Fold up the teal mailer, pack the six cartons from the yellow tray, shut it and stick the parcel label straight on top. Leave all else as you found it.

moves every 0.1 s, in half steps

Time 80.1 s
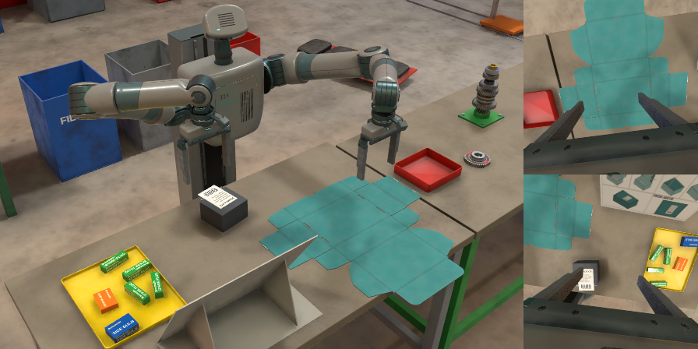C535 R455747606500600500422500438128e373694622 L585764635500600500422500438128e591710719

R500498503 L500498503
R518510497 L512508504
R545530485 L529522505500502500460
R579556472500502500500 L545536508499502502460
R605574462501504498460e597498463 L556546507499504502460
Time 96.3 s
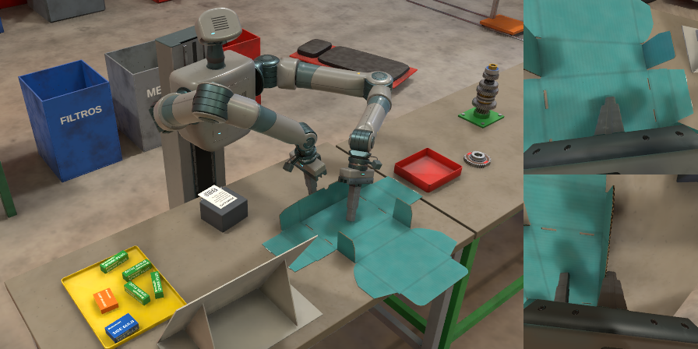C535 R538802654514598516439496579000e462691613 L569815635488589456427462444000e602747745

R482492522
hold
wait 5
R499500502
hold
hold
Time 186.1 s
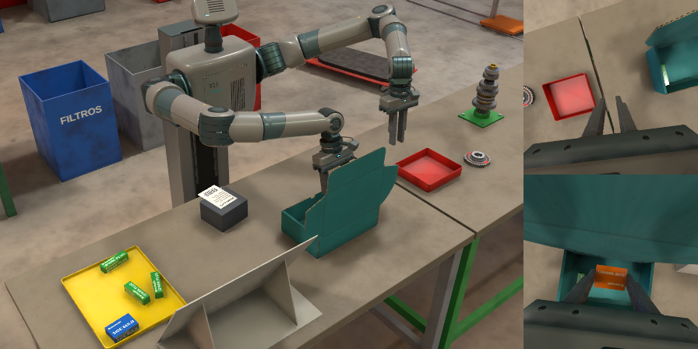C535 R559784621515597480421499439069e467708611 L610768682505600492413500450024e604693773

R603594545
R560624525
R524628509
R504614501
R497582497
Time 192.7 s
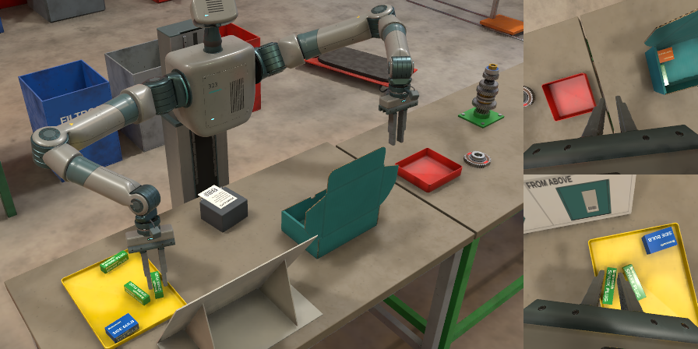C535 R421810553507597475404500471031e343726611 L610767682505600492413500450024e604693772

R499534502
R499516502498500499469
hold
R500498503
hold
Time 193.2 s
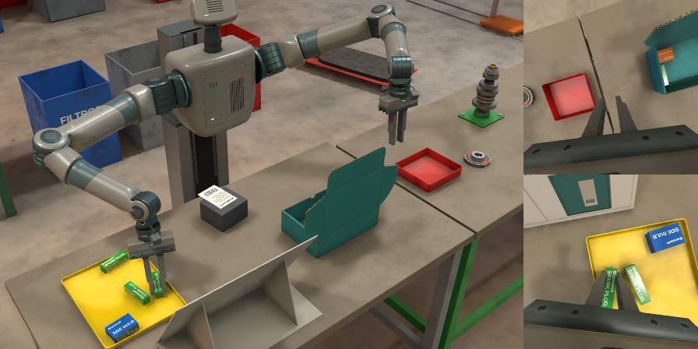C535 R421814553508597475404500470023e344728611 L610767682505600492413500450024e604693772

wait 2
R499462502
R500422503
R509376508500500500500
R526356519502498501500e509466495
R568372540502494501500e533456478
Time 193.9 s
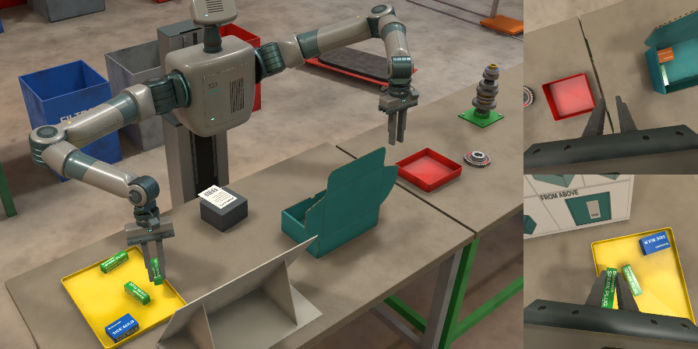C535 R422798554508596475404500470023e342725612 L610767682505600492413500450024e604693772

R609406562502490501500e564450459
R641448583500486500500
R658474591500486500500
R662488598500486500500
R664492597501484498500e635460442
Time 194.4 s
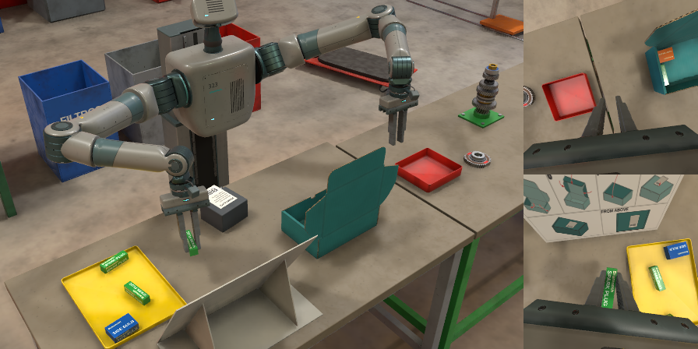C535 R449786570509596475407499463023e359716602 L610768682505600492413500450024e604693772

R662494598501484498500
R662494598501484498500
R662494598501486498500
R662494598501486498500e672474472
R662494598501486498500e676478483
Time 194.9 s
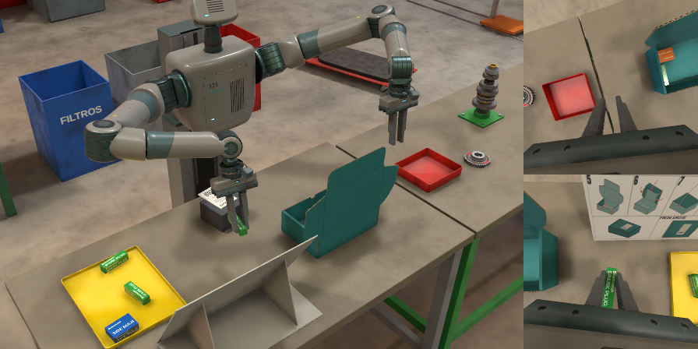C535 R483785590512597477412499453023e392709593 L610768682505600492413500450024e604693773

R664492597501484498500e679478495
R661492597501484498500e681486508
R661494597500484497500e677488520
R661494597500486497500
R661494597500486497500
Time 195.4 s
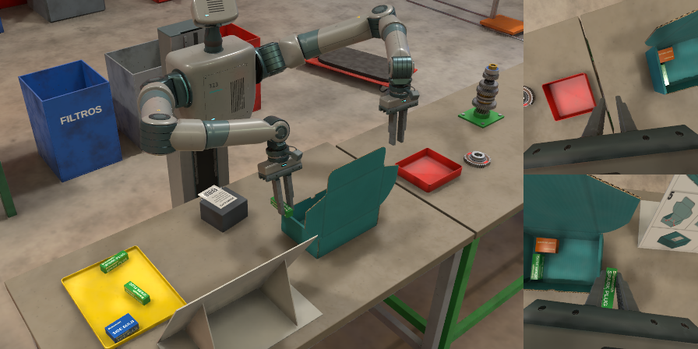C535 R518784610514597479417499444023e430705595 L610768682505600492413500450024e604693773

R662492595500488497500
R659498596
R655514592500494497500e661518574
R643540585e650534578
R606584563
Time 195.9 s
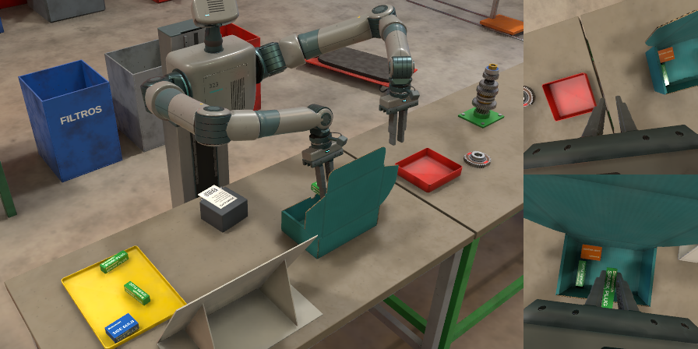C535 R551786630515597480421499439023e464707609 L610768682505600492413500450024e604693773

R565620537500500497500
R527632517
R506620502
R498588499
R496560499
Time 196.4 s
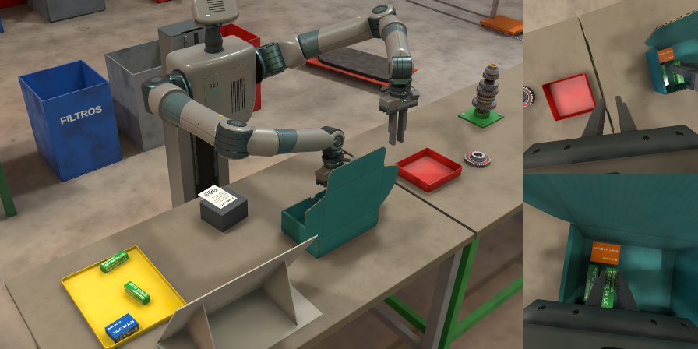C535 R560810635516597480421500439023e475722614 L610768682505600492413500450024e604693772

R496530499
hold
hold
hold
R497498500
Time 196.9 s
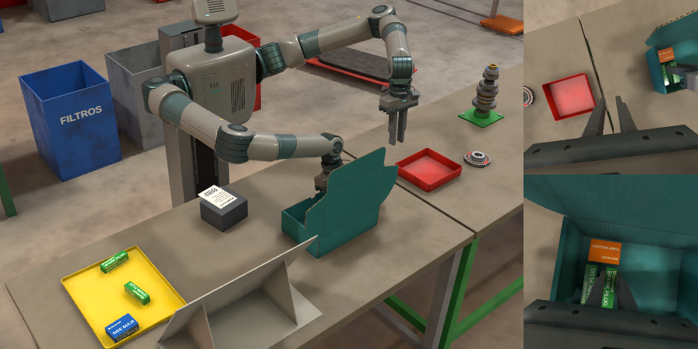C535 R560814635516597480421500439023e475725614 L610768682505600492413500450024e604693773

hold
R497498500500500500510
R497498500500500500509
hold
hold
R497476500
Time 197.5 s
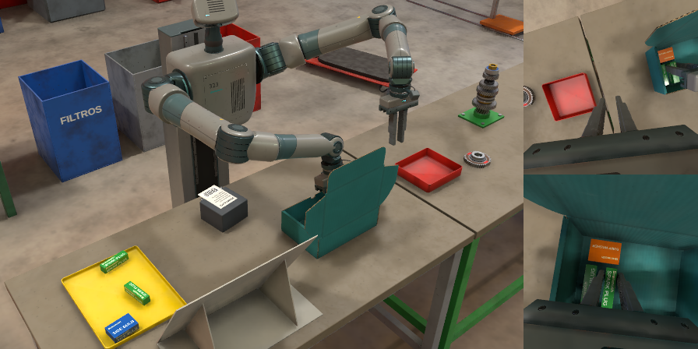C535 R560814635516597480421500439032e475725614 L610768682505600492413500450024e604693773

R497434500
R488386496
R472348487
R437356467
R390396442e390428445
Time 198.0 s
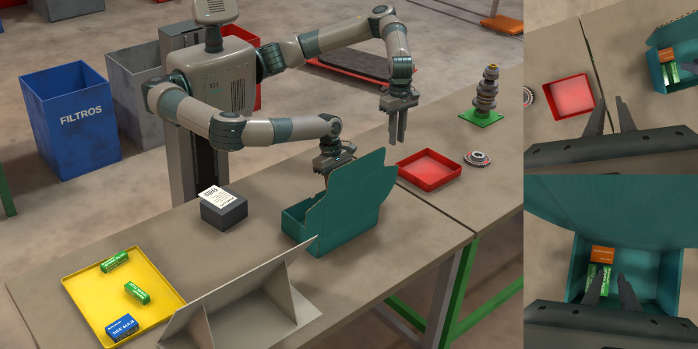C535 R556793633516596479421500439032e469711611 L610768682505600492413500450024e604693773

R351448418500510500540
R328482404500528500540
R318498401500546503540
R316504403500556503540
R316506403500560503532e345498459
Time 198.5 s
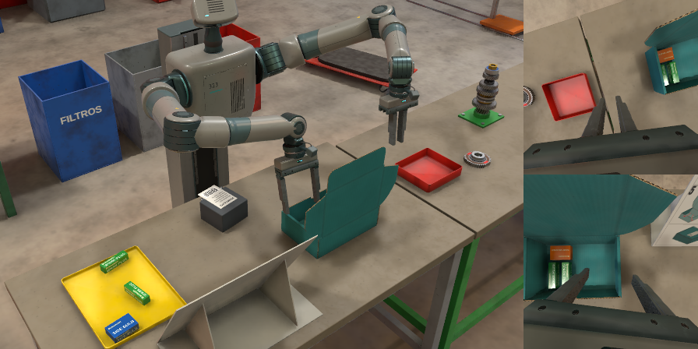C535 R523786614512596476410501456113e438705597 L610768682505600492413500450024e604693773

R316506403500560503500
R315506401502560501500
R315508401502560501500
R313508403502560501500e336518499
R313506403500560503500e343518509
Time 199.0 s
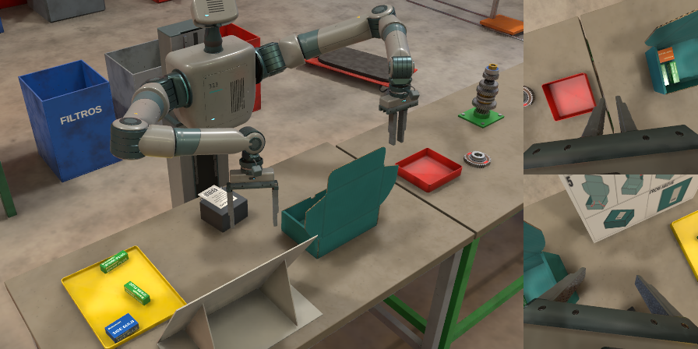C535 R485788593502597474400501498117e403707592 L610768682505600492413500450024e604693773

R317504406500560503500e346516519
R317506406499560502500
R318506404499560502500
R318506404499558502500
R317504406500558503500e384530542
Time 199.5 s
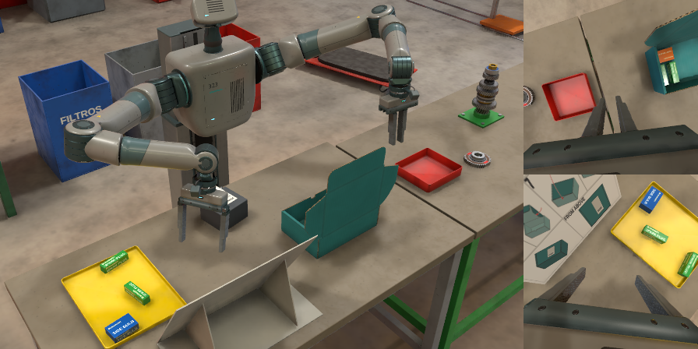C535 R448789573491597476408501539117e370713598 L610767682505600492413500450024e604693773

R318504407500558503500e395530544
R321504409499552502500e407526545
R326506410499538502500e414528546
R354520423499522502500
R399546447
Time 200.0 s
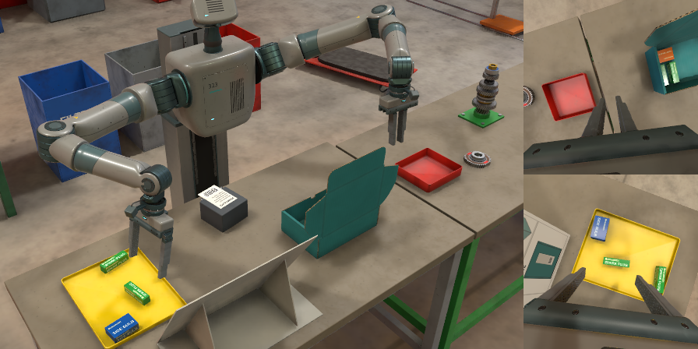C535 R412791553484597482426500567117e349719608 L610767682505600492413500450024e604693773

R447554473
R479540491
hold
hold
hold
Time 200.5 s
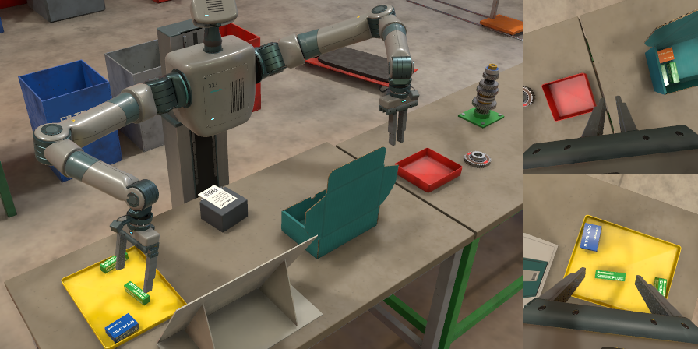C535 R405798550482597482427500568117e346722609 L610768682505600492413500450024e604693772

hold
R500520500
R500542500
R498562499
R500566500
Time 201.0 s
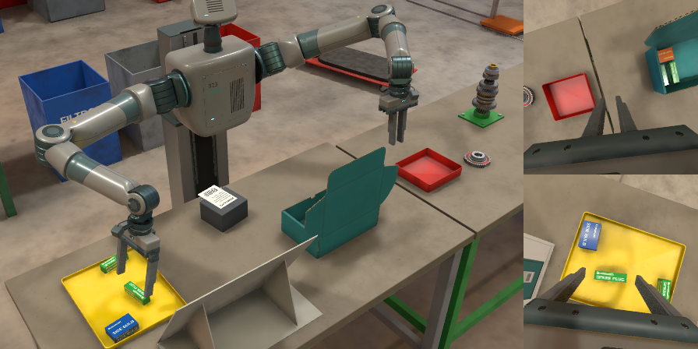C535 R405804549482597481427500568117e347723609 L610767682505600492413500450024e604693772

R499562502
R500554503
R499534502
R499516502498502499460
R499502502498502499460
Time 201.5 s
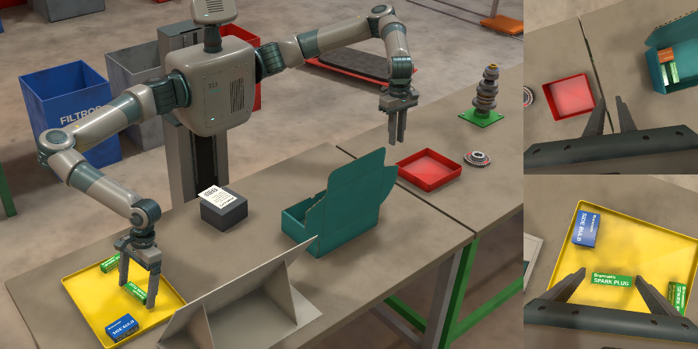C535 R405814549482597481427500568107e349726608 L610767682505600492413500450024e604693772

R500498503500500500460
R500498503500500500490
R500498503500500500490
R499498502500500500490
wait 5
R500462503e503484500
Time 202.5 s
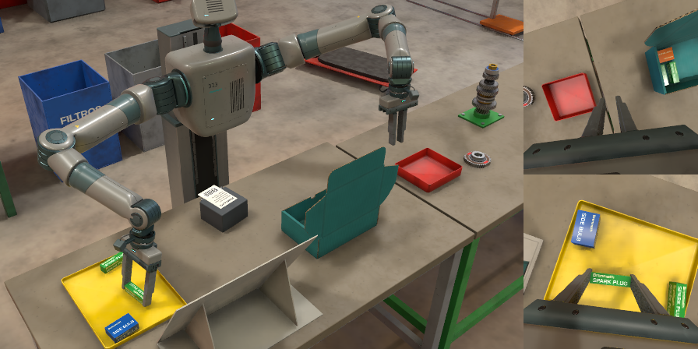C535 R405814549482597481427500568087e349726608 L610767682505600492413500450024e604693772

R500424503
R511378506500496500500
R524358515500490500500
R567372531499476502500
R610404548499460502500e547458474
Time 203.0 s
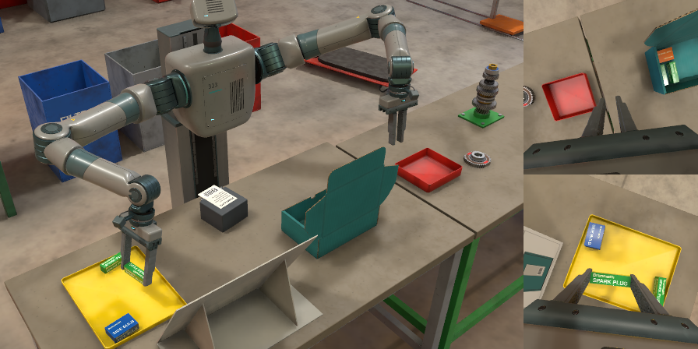C535 R409793551484597480423501564087e347720609 L610767682505600492413500450024e604694773

R649444564500450503500e571458460
R665472572502444501500e589460454
R672488577501444498500e600466452
R670492579501444498500e606468455
R670494579501444498500e618470456
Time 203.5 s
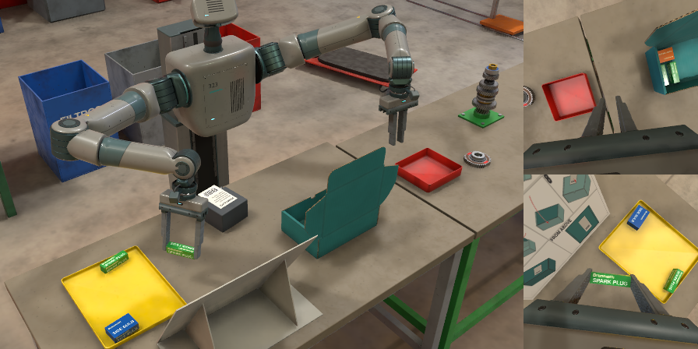C535 R442786565491596475405499531087e365712600 L610768682505600492413500450024e604693772

R672494580501444498500e628474459
R673496578501444498500e634476465 L499498502
R673494578501442498500e638482470
R673494578501442498500e644482478
R672494580501444498500e646486485
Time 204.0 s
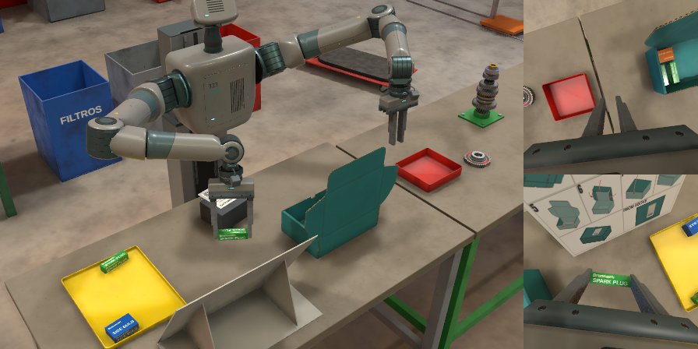C535 R478785581502597474401499490087e393707593 L610767682505600492413500450024e604693772

R672494580500444497500e652488494
R672494580500444497500e648492501
R670494579500444497500e649496510
R670492579500446497500
R669492577500456497500
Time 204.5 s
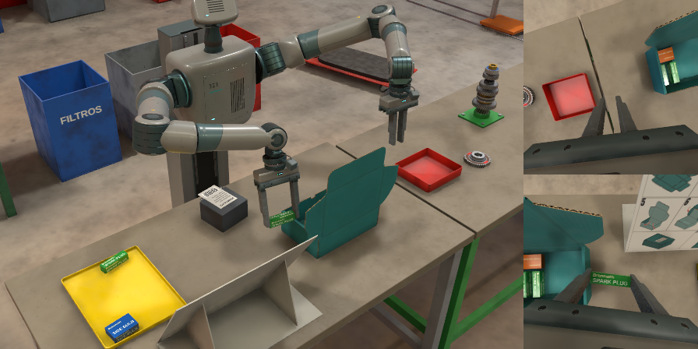C535 R514784598512597477413499452087e424704594 L610768682505600492413500450024e604693773

R668498579500466497500
R661516574
R648542568e649534551
R609586550e617558540
R566622530e580576526
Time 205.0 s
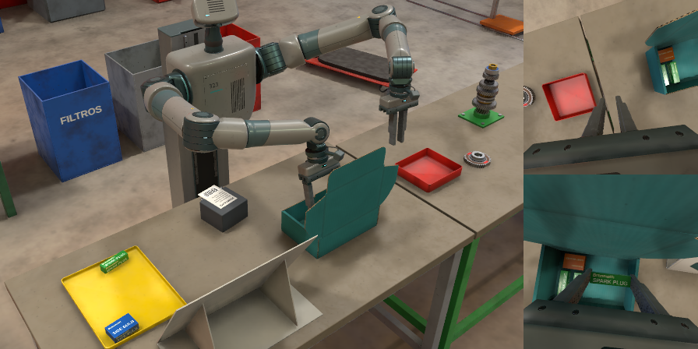C535 R547790614515597479421499439087e456709604 L610768682505600492413500450024e604693773

R527632511500500497500e544584510
R504618501
R497586497
R494558498
R497530500
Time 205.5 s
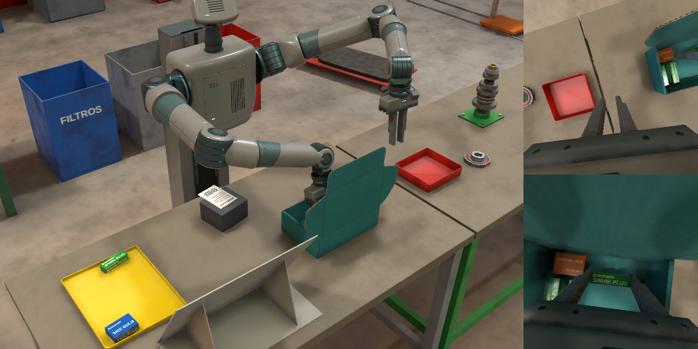C535 R550812615516597480421500439087e461723605 L610768682505600492413500450024e604693773

hold
hold
hold
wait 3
R496498499
hold
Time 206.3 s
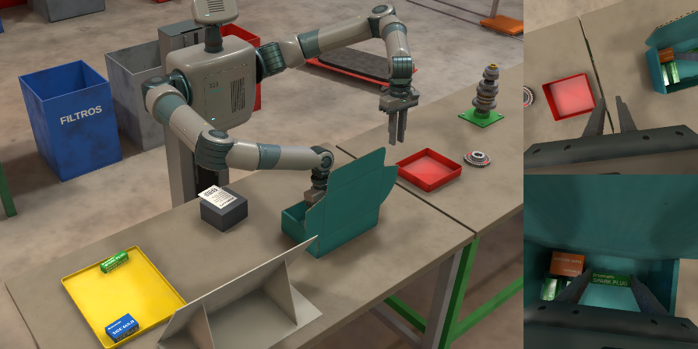C535 R550814615516597479421500439087e462724605 L610768682505600492413500450024e604693773

hold
hold
R497498500500500500510
R497498500500500500509
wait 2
R497492500
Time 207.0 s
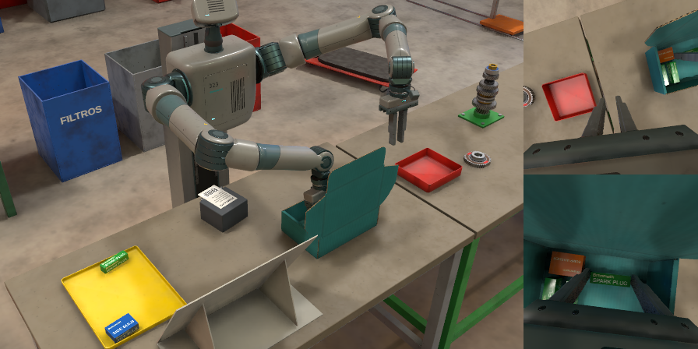C535 R550814615516597479421500439096e461724605 L610768682505600492413500450024e604693773

R497456500
R496412499
R480364496
R455346492
R403374480
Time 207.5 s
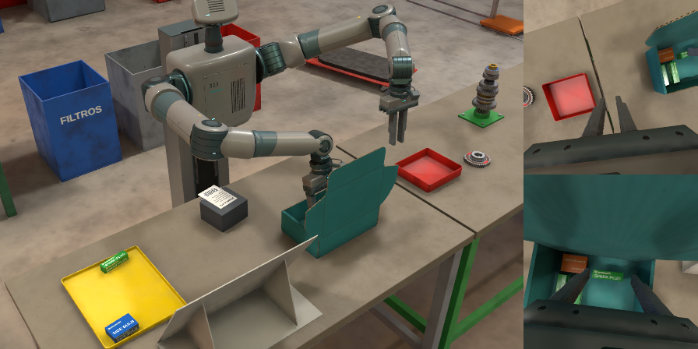C535 R548796614516596479421500439096e457713603 L610768682505600492413500450024e604693773

R356420468502504501460e367444457
R318466461502518501460e343466453
R303490457502536501460
R299502459502550501476
R298506457500558503500
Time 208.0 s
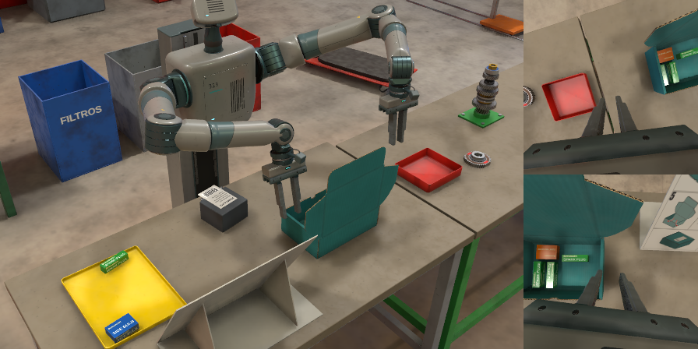C535 R514786606514596477412501452038e426705594 L610767682505600492413500450024e604693773

R297506459500560503500e335502488
R295508458500560503500e332508498
R297508459502558501500e328514510
R297508459502558501500e326524521
R297506459502560501500e323528534
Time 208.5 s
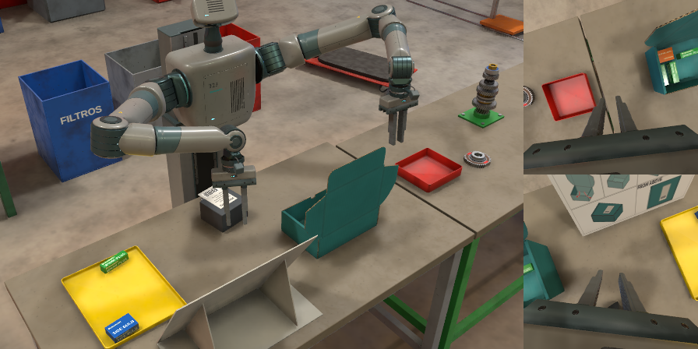C535 R472787597503596474400501492038e389707594 L610768682505600492413500450024e604693773

R297506459500560503500
R295506460500560503500
R297506462500560503500
R297508462500560503500
R297506462500560503500
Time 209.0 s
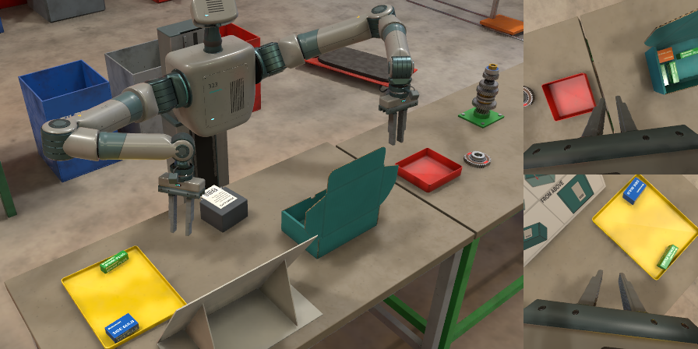C535 R431789588492597475406501534038e351717607 L610767682505600492413500450024e604693772

R297506462500558503500
R298506463500556503500
R303508464500544503500
R314512466499530502500
R361534475499516502500e436552582 Le501502496
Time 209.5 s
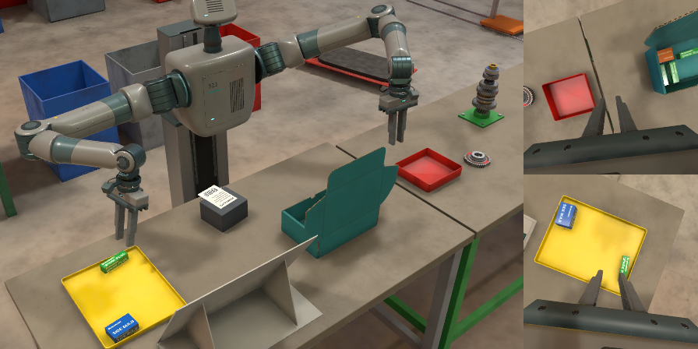C535 R390790579484597481423501564038e324731629 L610767682505600492413500450024e604693772

R412554485e463536552
R461550494e491520518
hold
hold
hold
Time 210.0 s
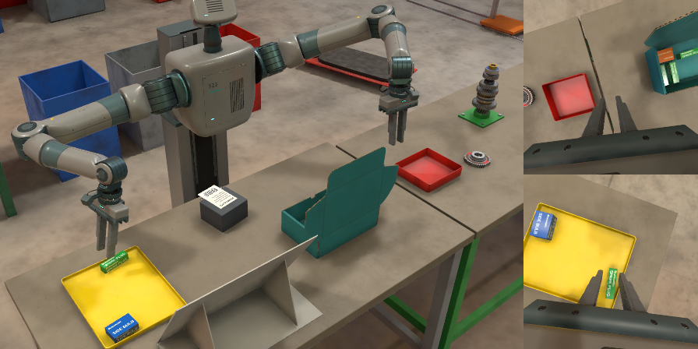C535 R379798577483597481425500566038e319736636 L610768681505600492413500450024e604694772

hold
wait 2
R500498503
R502498504
hold
hold
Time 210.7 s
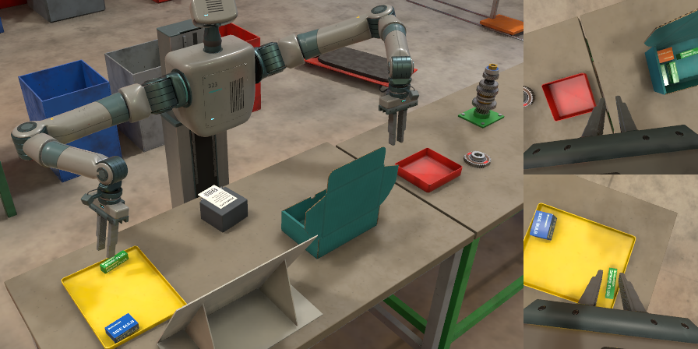C535 R379798577483597481425500566038e319736636 L610767682505600492413500450024e604694772

hold
R511522522500498500515
R519548536
R518570538
R511574524500498500500
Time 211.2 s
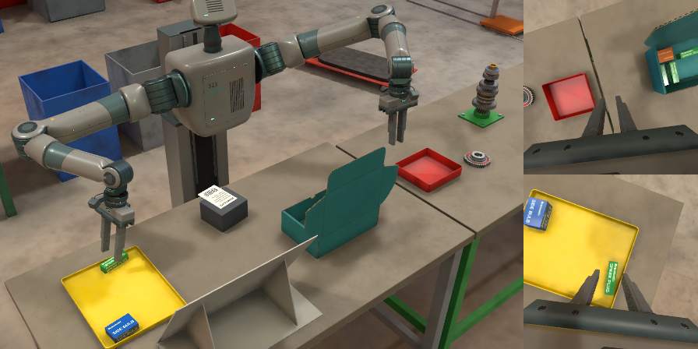C535 R382806582483597480425500566053e319736636 L610767682505600492413500450024e604694772

R504554511
R502528504500498500460
R500506503500500500460
R500498503500500500460
hold
